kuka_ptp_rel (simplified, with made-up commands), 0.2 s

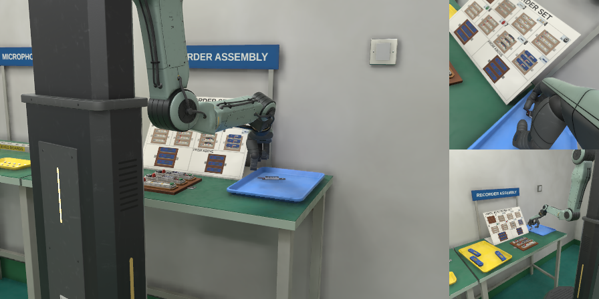R joints 4 1 93 26 -62 -42, 571 62 53, 4 4 -100, 84 54 6, 15, tips 23 32 128, 23 80 131, 8 52 90, -13 48 80. Torso joints 781. Base. Camera -623 -744 399, 77 60 -19, 62 -79 1

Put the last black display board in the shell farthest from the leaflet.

PTP_REL {A1 2.03, A2 7.32, A3 -9.54, A4 2.84, A5 -0.07, A6 -5.24}
GRIP(14.3)
